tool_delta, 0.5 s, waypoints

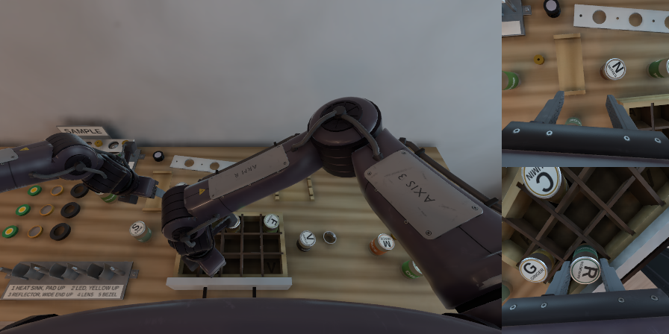R -112 659 154, 0 100 0, 71 0 -70, 45. L -296 614 336, 5 95 30, 99 0 -17, 66. Base. Head 0 55. Camera 747, 0 82 57, 100 0 0

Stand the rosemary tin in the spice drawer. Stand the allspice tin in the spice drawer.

R500499514501500500515 L500501500 B500500500 E500499
